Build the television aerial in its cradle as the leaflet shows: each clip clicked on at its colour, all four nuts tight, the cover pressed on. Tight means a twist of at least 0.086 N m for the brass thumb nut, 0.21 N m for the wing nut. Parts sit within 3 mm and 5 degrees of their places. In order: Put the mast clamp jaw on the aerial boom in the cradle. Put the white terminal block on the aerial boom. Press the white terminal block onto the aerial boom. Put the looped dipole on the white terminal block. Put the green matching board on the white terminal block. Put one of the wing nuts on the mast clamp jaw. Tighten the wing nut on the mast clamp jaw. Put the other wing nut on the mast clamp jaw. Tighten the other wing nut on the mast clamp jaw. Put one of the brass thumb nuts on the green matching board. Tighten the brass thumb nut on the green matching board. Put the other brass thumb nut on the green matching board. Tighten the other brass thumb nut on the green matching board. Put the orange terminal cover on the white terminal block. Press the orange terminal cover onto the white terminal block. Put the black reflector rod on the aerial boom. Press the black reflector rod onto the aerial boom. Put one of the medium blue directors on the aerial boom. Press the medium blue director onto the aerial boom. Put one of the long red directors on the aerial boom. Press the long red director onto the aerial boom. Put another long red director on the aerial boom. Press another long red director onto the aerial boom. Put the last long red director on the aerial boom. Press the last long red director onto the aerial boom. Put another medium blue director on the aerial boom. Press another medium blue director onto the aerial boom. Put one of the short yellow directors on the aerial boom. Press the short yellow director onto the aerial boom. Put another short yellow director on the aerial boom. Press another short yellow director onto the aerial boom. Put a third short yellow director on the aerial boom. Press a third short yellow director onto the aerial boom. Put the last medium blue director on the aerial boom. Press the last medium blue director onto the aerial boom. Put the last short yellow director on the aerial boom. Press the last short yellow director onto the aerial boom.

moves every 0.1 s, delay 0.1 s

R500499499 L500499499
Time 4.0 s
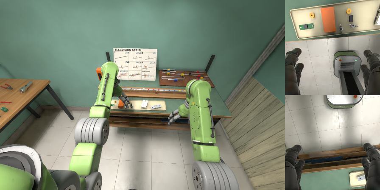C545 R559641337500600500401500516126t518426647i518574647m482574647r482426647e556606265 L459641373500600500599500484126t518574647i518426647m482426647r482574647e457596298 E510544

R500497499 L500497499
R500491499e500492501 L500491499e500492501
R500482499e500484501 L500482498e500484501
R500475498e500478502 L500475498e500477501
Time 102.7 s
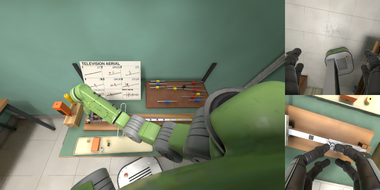C556 R429671325500600499414500449008t519488647i518512647m482513646r482487647e495623289 L383658170500600500484500599126t518574647i518426647m482426647r482574647e443619213 E475555

R496493492501441500500
R498496492500441500500
R500498491500441500500
R502500491500441500500
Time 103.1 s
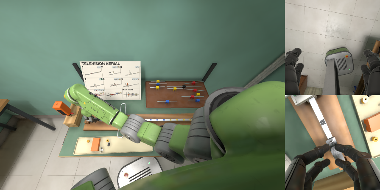C556 R427669322500600500483500401010t518487647i518513647m482513646r482487647e495621287 L383658170500600500484500599126t518574647i518426647m482426647r482574647e443619213 E475555

R503499491500441500500
R505499491500441500500
R506499492500441500500
R508499494501441500500
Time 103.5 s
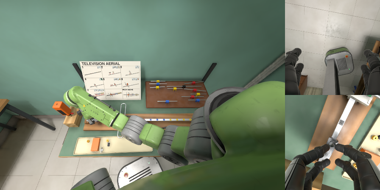C556 R428669318500600500555500417010t518487647i518513647m482513646r482487647e497620286 L383658170500600500484500599126t518574647i518426647m482426647r482574647e443619213 E475555

R508500495501445500500
R506500497500465500500
hold
R501499500500498500500
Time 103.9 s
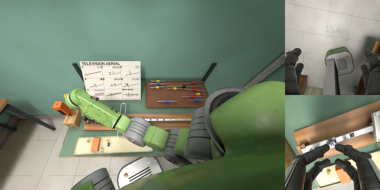C556 R430669317500600500597500476010t518487647i518513647m482513646r482487647e499619284 L383658170500600500484500599126t518574647i518426647m482426647r482574647e443619213 E475555

hold
R502499499500496500500
R506501499500476500500
R508504499500459500500
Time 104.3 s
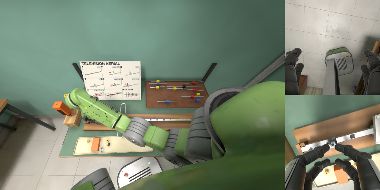C556 R431669316500600500598500482010t518487647i518513647m482513646r482487647e500619284 L383658170500600500484500599126t518574647i518426647m482426647r482574647e443619213 E475555

R507507499500467500500
R503508500500491500500
R498506500500522500500
R493502500500546500500
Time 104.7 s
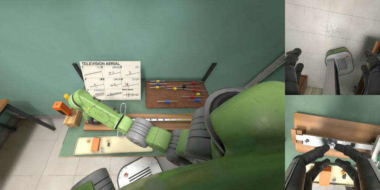C556 R432672316500600500599500514010t518487647i518513647m482513646r482487647e501619284 L383658170500600500484500599126t518574647i518426647m482426647r482574647e443619213 E475555

R492499501500557500500
R493499503500559501500
R494499505500559501500i500499500
R496499506500559500500t501500500
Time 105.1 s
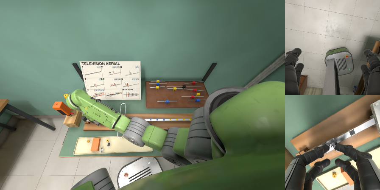C556 R429672317500600500584500446011t518487647i518514647m482513646r482487647e498621285 L383658170500600500484500599126t518574647i518426647m482426647r482574647e443619213 E475555

R497500507500559500500i500498500
R499500508500560500500
R501499509500559500500i500498499
R503499509500559500500t500501499
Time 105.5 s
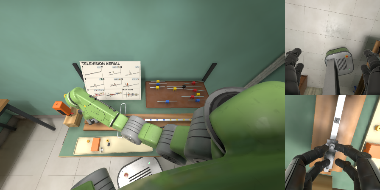C556 R427672321501600500503500400011t519486647i518513647m482513646r482487647e495622287 L383658170500600500484500599126t518574647i518426647m482426647r482574647e443619213 E475555

R505499508500559501500
R507499507501559501500t500502499
R508499505500559500500
R509499504500559500500
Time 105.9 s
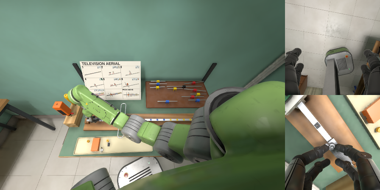C556 R429672324500600500426500433011t518487646i518513647m482513646r482487647e496624289 L383658170500600500484500599126t518574647i518426647m482426647r482574647e443619213 E475555

R510499502500559500500
R509499501500551500500
R503499499500512500500
R496498499500468500500
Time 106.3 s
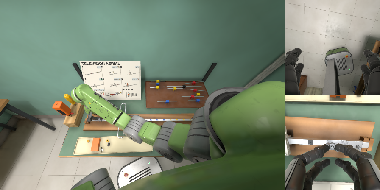C556 R432672325500600500400500498011t518487646i518514647m482513646r482487647e498626289 L383658170500600500484500599126t518574647i518426647m482426647r482574647e443619213 E475555

R493495497500445500500
R493492495500441500500t501501500
R494492493500441500500t500500501i500501500
R496493493500441500500t500499501
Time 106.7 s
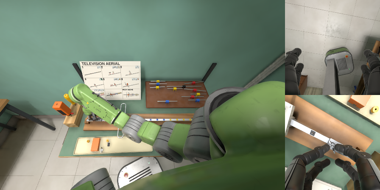C556 R429670324500600500427500432008t519488646i518512646m482513646r482487647e495623289 L383658170500600500484500599126t518574647i518426647m482426647r482574647e443619213 E475555

R498496492500441500500
R499498491500440500500
R501499490500440500500
R503499491500441500500
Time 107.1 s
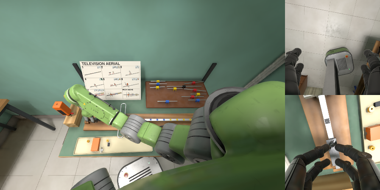C556 R427669321501600500505500400010t519487647i518513646m482513646r482487647e495621287 L383658170500600500484500599126t518574647i518426647m482426647r482574647e443619213 E475555

R505500491500441500500
R506499492500441500500
R508499494500441500500
R509499495500441500500
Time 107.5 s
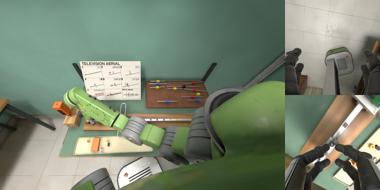C556 R429669318501600500572499431010t519487647i518513646m482513646r482487647e497620285 L383658170500600500484500599126t518574647i518426647m482426647r482574647e443619213 E475555

R510502497500441500500
R510504499500445500500
R507507499500465500500e506498498
R502508500500491500500e503500499
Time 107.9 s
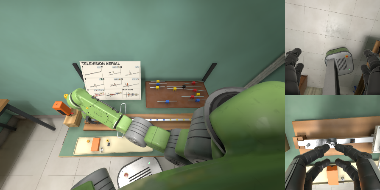C556 R432670316500600500599500515010t519487647i518513646m482513646r482487647e501619283 L383658170500600500484500599126t518574647i518426647m482426647r482574647e443619213 E475555

R497505500500522501500e497502500
R494502500500546500500
R493500501500557500500
R493500503500559500500
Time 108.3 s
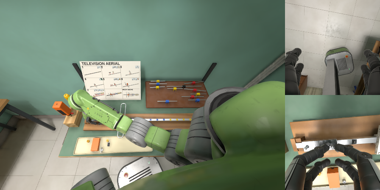C556 R430672317501600500597499475011t518487647i518514646m482513646r482487647e499619284 L383658170500600500484500599126t518574647i518426647m482426647r482574647e443619213 E475555

R494499505500559501500t500500499
R496499506500559501500i500499501
R497499507500559500500t500501499
R499499508500559500500
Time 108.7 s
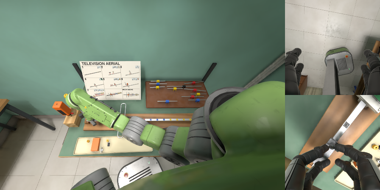C556 R428672319500600500544500410012t518486647i518514647m482513646r482487647e496621286 L383658170500600500484500599126t518574647i518426647m482426647r482574647e443619213 E475555

R501499509500559500500i500499500
R503499509500559500500
R505499507500559500500t500502500
R506499507500559500500i500498499
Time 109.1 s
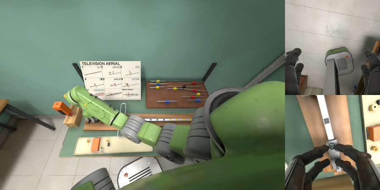C556 R428672323501600499461500408012t518486647i518514647m482513646r482487647e495622288 L383658170500600500484500599126t518574647i518426647m482426647r482574647e443619213 E475555

R508500506500559500500
R509500504501560500500t501502499
R510499502501559500500i500498499
R509499500500551500500t501502499
